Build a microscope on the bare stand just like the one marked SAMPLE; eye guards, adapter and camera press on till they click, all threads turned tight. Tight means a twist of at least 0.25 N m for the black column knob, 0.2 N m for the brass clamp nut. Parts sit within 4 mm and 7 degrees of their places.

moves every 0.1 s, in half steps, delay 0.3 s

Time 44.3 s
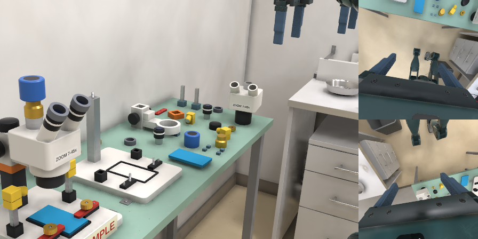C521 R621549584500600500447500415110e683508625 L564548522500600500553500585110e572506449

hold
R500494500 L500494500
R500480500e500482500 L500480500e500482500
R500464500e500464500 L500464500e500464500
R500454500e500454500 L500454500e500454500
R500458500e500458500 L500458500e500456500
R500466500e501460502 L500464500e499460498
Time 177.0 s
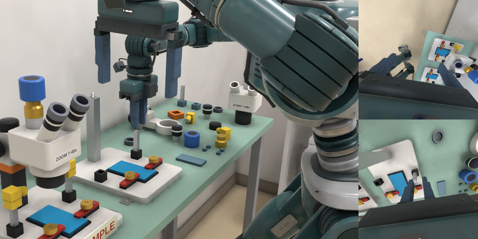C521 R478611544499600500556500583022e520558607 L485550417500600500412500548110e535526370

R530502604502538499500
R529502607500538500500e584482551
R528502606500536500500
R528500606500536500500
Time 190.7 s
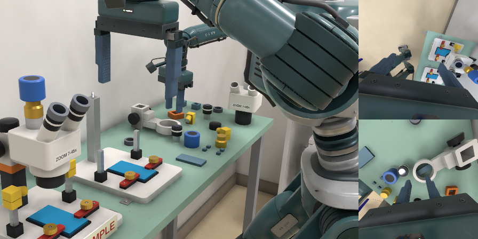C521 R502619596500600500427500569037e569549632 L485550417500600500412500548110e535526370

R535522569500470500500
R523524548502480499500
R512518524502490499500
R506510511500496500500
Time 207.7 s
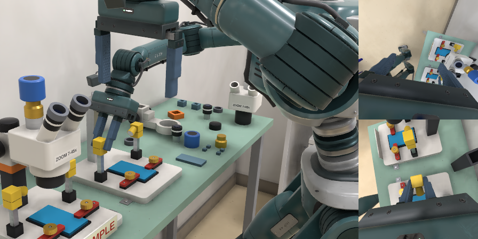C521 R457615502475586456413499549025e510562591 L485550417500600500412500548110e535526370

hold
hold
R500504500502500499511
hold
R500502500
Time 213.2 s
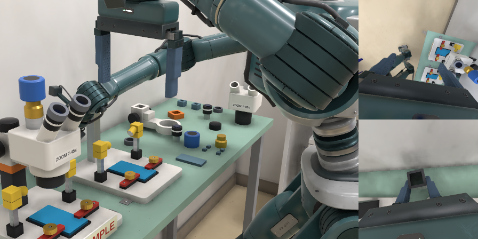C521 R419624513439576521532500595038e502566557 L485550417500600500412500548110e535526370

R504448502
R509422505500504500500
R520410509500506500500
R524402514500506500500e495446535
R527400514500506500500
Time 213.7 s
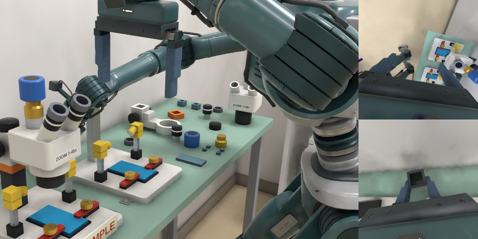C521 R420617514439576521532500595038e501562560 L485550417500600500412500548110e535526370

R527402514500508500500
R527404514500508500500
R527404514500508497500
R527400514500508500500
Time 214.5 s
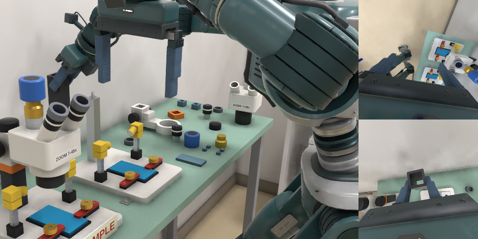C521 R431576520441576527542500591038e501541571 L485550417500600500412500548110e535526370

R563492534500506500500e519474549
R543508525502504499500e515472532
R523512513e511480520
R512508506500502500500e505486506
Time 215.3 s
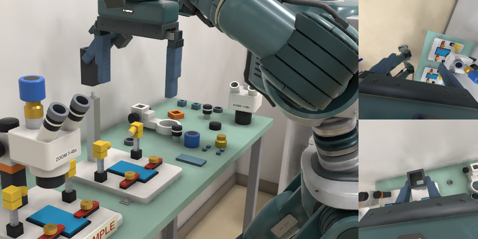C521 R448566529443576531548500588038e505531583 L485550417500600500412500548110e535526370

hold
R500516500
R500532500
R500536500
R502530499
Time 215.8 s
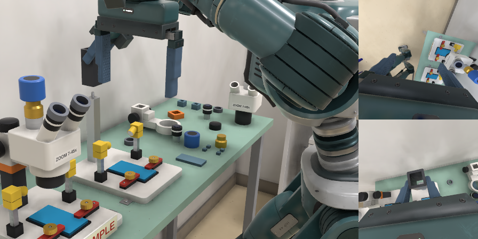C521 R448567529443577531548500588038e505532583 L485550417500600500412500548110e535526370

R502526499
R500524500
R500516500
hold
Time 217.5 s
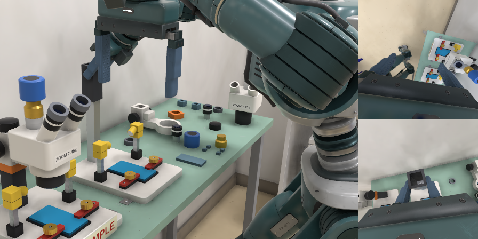C521 R448576529443576531548500588038e505536583 L485550417500600500412500548110e535526370

R500564500
R500566500
R500566500
R500566500
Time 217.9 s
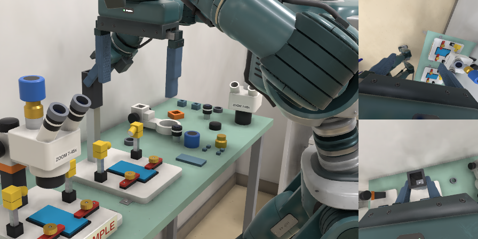C521 R448584529443576531548500588038e504541583 L485550417500600500412500548110e535526370

R500566500
R500566500
R500566500
R500566500
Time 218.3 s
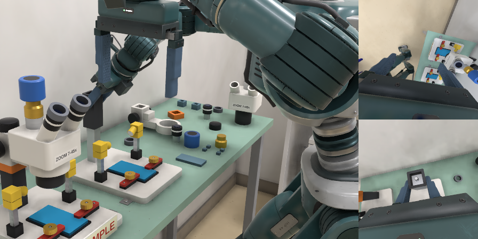C521 R448598529443576531548500588038e504549583 L485550417500600500412500548110e535526370

R500564500
R500554500e501518494
R500538500e499512493
R500520500
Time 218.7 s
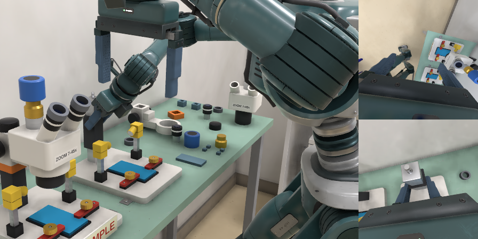C521 R448612529443576531548500588038e505556581 L485550417500600500412500548110e535526370

hold
hold
R500504500499500498510
hold
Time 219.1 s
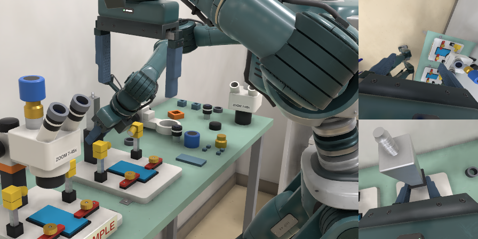C521 R448619529443576531548500588038e504558581 L485550417500600500412499548110e535526370

hold
hold
hold
hold
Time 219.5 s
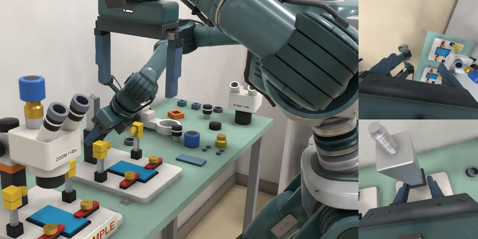C521 R448620529444577530548500588048e505558581 L485550417500600500412500548110e535526370

R512480493
R528460488
R542450489
R548456503502502499503
R550478540500508497500
R551504577498512497500
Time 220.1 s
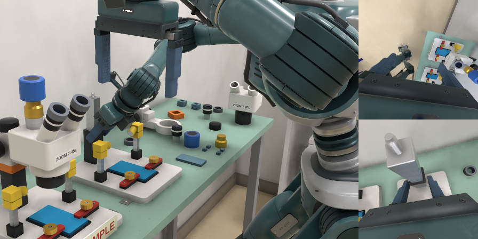C521 R452614527443577530548501588048e504556582 L485550417500600500412500548110e535526370

R550516598498514497500
R553516601496514495500
R552516597496514495500e559498581
R551516600498514497503e565490579
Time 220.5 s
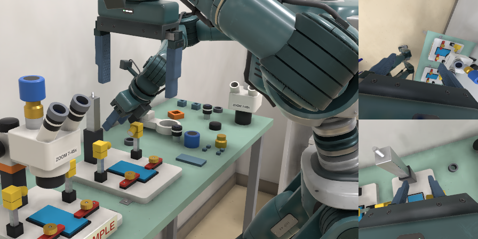C521 R463611538446578533553501585051e511555595 L485550417500600500412500548110e535526370

R550516598498514497500
R552514597498514497503
R553516598496514495500
R551516600496514495500
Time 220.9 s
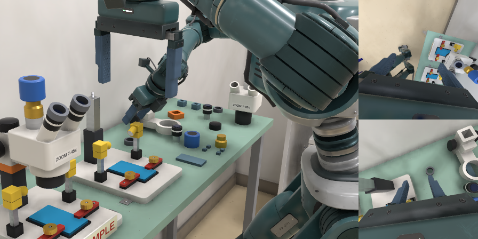C521 R473614559452580536561501579054e525554612 L485550417500600500412500548110e535526370

R551516600498514497500
R552518597498516497500e596484544
R549518597498514497500
R547518598499514496503
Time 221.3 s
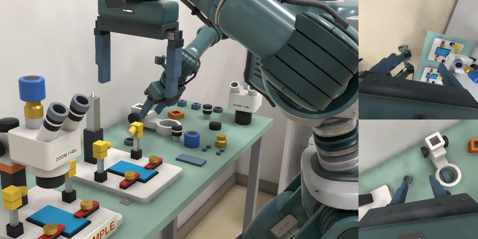C521 R484618580458582538569502573055e545553625 L485550417500600500412500548110e535526370

R547520598499514496500
R547522598499514498500
R547522598499514498500
R544522593500514497500
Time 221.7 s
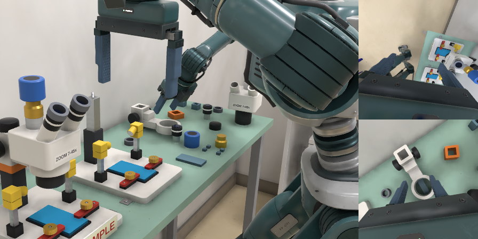C521 R495622602464584541576501565058e566550631 L485550417500600500412500548110e535526370

R529524574500510497500
R515526554500508500500
R507518531500504500500
R503508513
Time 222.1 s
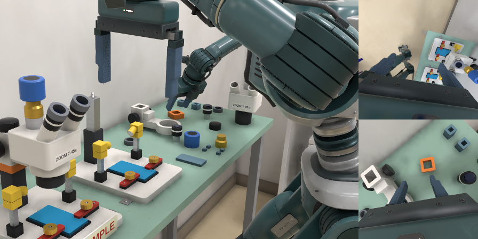C521 R504626622470584544582500557058e580548632 L485550417500600500412500548110e535526370

hold
hold
R500500500
hold
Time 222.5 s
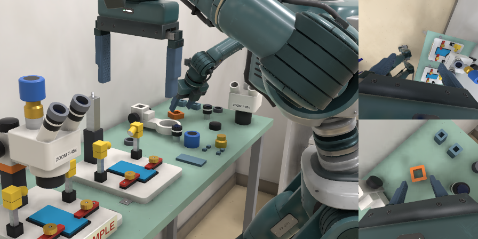C521 R505630628471585545583500555058e582548632 L485550417500600500412500548110e535526370

hold
R496516508
R491530515
R489536519
R488532517
R493520511
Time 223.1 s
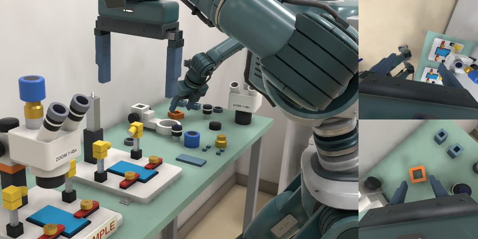C521 R504633629471585545583500555058e580549632 L485550417500600500412500548110e535526370

hold
hold
R500498500500500500460
R500500500500500500460
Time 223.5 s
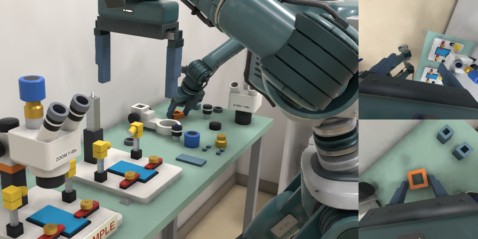C521 R503637632471585545583500555058e577550632 L485550417500600500412500548110e535526370

R500500500500500500460
R500500500500500500460
R500500500500500500490
R500500500500500500490
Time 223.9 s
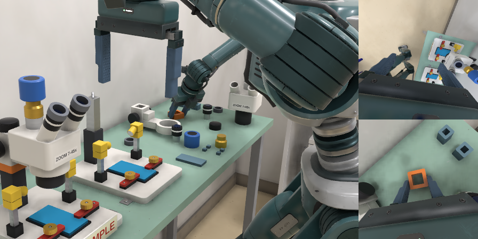C521 R503637632471585545583500555044e577550632 L485550417500600500412500548110e535526370

R500500500500500500490
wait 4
R499474496
R493446485
R478434459500494500500
R462436433499490498500
R454438419499488498500
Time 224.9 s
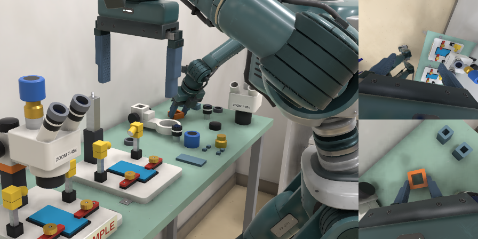C521 R503634631471585545583500555043e579549632 L485550417500600500412500548110e535526370

R453436415500486500500e440494499
R453438415500486500500
R454438417500488500500
R455440415499488498500
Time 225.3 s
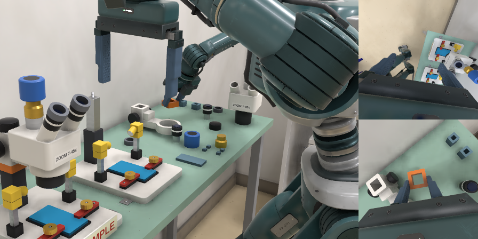C521 R495620617468585542579500561043e571548632 L485550417500600500412500548110e535526370

R454438417500488500500
R454440417500488500500e419480478 Le498500501
R454440417500488500500e419472472
R451442416499488498500
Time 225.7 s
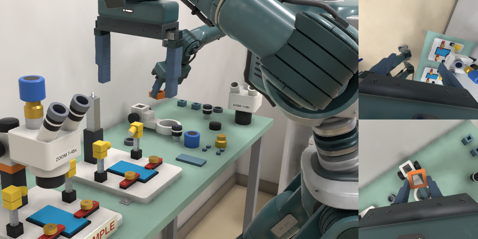C521 R485607599465585539573499568043e555547629 L485550417500600500412500548110e535526370

R451444413499486498500
R450448409498486501500
R451456406500488503500
R448464403501488502500
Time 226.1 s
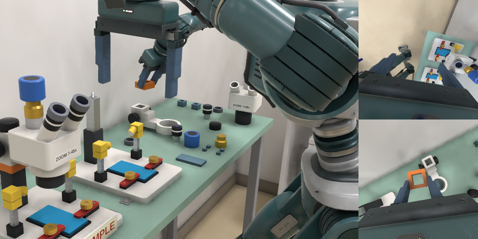C521 R475594580462586535567499574043e537541621 L485550417500600500412500548110e535526370

R448470403500486500500
R447474402498486501500e432480424
R448476403500488503500
R449476400501488502500
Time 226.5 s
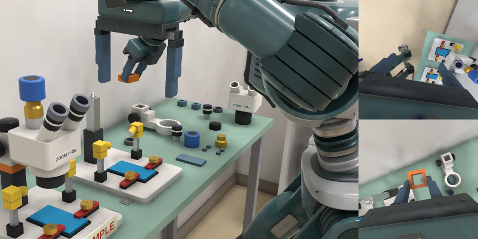C521 R465585560458585532560499580043e520537608 L485550417500600500412500548110e535526370

R451478403501488502500
R462488423498490501500
R473500447498492501500
R484504474
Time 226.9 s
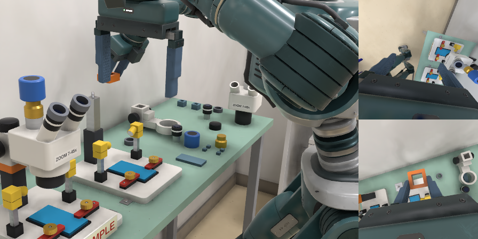C521 R454580539456585528552499585043e508534590 L485550417500600500412500548110e535526370

R493502488
R496500495
R499500498
hold
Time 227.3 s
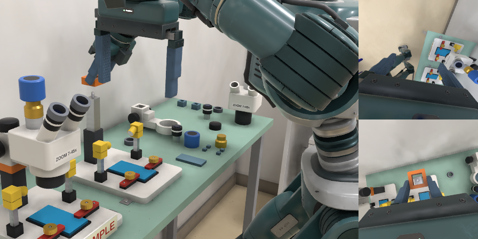C521 R449579529454585526548500588043e505534584 L485550417500600500412500548110e535526370

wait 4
R501502502
hold
hold
hold
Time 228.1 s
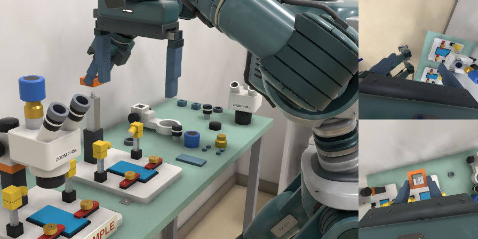C521 R449580528454585525548500588043e505534583 L485550417500600500412500548110e535526370

R502516499
R502530499
R500534500500498500500
R500528500
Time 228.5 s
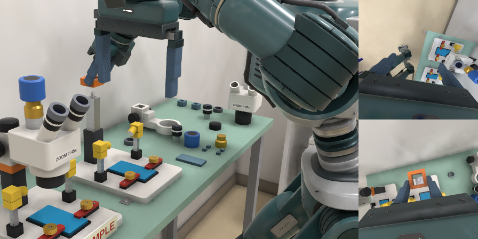C521 R449580529454585525548500587043e505535584 L485550417500600500412500548110e535526370

R500526500
R500524500
R500516500
hold
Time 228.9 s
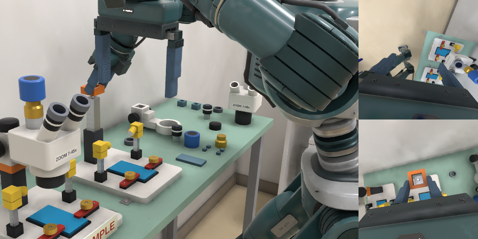C521 R449587528454585525548500588043e505538584 L485550417500600500412500548110e535526370

hold
hold
R500520500
R500544500
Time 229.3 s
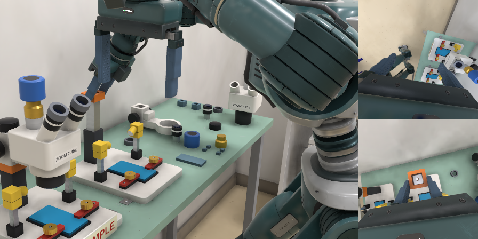C521 R449590528454585525548500588043e505539584 L485550417500600500412500548110e535526370

R500560500
R500562500
R500562500e497522492
R500558500e499524496
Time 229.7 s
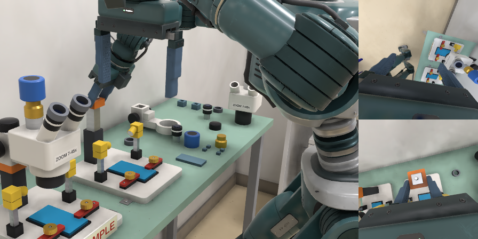C521 R449597528454585525548500588043e505543584 L485550417500600500412500548110e535526370

R500542500e499522496
R500528500
R500514500
hold
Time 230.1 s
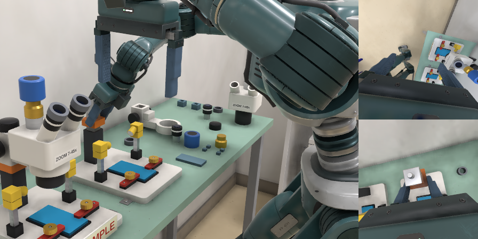C521 R449609528454585525548500588043e504549583 L485550417500600500412499548110e535525370

hold
R500504500500500500511
hold
hold
hold
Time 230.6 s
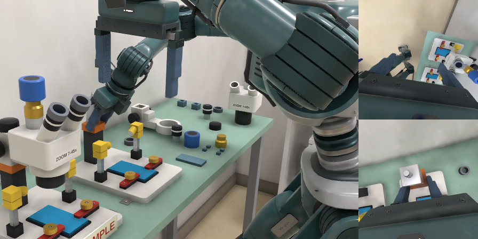C521 R449610528453585525548500588043e504549583 L485550417500600500412500548110e535526370

hold
hold
R512478493
R526454487
R533444487502496499500
